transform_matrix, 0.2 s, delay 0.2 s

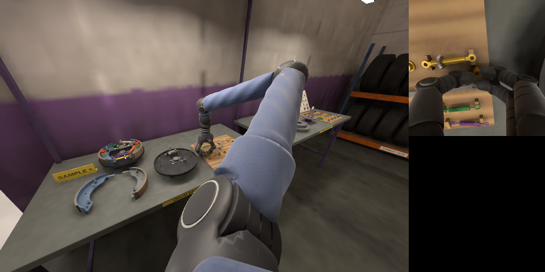R 263 -884 17, 0 0 -100, 84 54 0, 4, tips 0 -15 158, 15 14 160, -15 9 159. Base. Head -76 27. Camera 73 -99 576, 22 -86 -46, -97 -24 0
matrix: -0.543 0.840 -0.002 0.263 0.840 0.543 -0.002 -0.884 0.000 -0.003 -1.000 0.017; gripper: 0.004; thumb: 0.000 -0.015 0.158; index: 0.015 0.014 0.160; middle: -0.015 0.009 0.159
base: 0.000 0.000 0.000
head: -1.324 0.468

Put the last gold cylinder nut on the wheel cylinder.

matrix: -0.780 0.626 0.002 0.287 0.626 0.780 -0.002 -0.866 -0.003 -0.001 -1.000 0.086; gripper: 0.002; thumb: 0.000 -0.014 0.157; index: 0.015 0.012 0.160
